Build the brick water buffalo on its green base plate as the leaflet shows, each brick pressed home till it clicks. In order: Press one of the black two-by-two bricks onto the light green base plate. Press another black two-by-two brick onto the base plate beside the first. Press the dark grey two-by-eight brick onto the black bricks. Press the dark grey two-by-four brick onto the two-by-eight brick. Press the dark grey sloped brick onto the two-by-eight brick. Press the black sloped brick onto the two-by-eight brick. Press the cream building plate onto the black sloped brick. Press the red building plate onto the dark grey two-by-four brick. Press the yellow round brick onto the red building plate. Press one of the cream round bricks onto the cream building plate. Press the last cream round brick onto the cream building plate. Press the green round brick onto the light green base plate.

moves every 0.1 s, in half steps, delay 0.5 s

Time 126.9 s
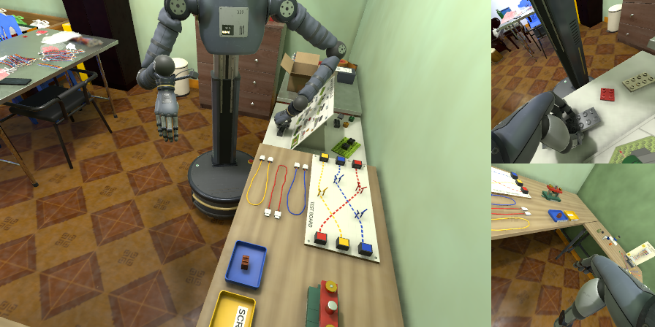C542 R442643456500600500517500402096t515488623i521606624m504606625r487607622l472604602e398635537 L565704561525595520592483466016t515475624i515432625m507456565r490459558l479460553e616606584

L533402487504502502500t501491498i501508498m500499499r500499499
L541400484504500502500t501490498i502510498
L543402484504500502500t501489497i502512497l500499499
L546404481504502502500t501487497i502513497m500500499
L550406479t501486496i502515496
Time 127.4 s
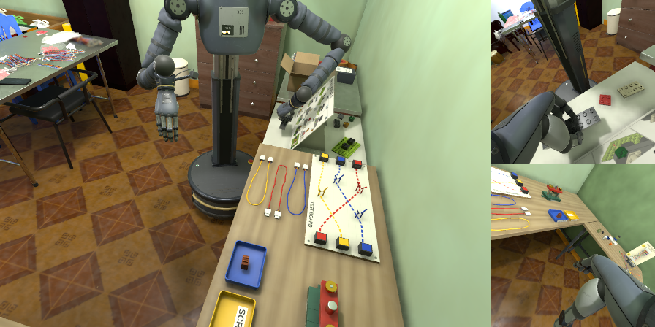C542 R442643456500600500517500402096t515488623i521606624m504606625r487607622l472604602e398635537 L568687559525595520592483465016t515475624i515432625m507456564r490458557l478459552e622595586

L556408478r500499499
L560412478502502500500
L562414476
L566418475500502500500
L572424473498502498500
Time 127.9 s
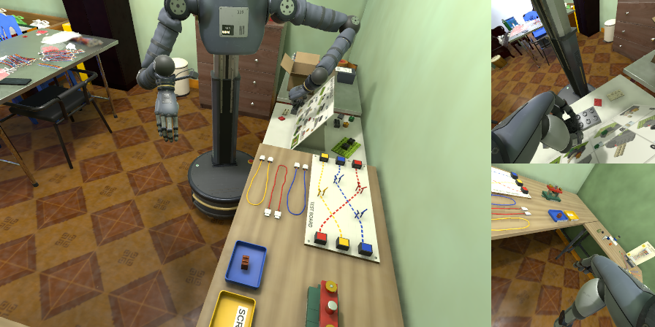C542 R442643456500600500517500402096t515488623i521606624m504606625r487607622l472604602e398635537 L578663555524595522592485464016t515474624i515432625m507455563r490457557l478458551e626579589

L578430472498504498500
L585442469498506496500
L591460468496508496500
L595488466493510495500
L595516466491512495500
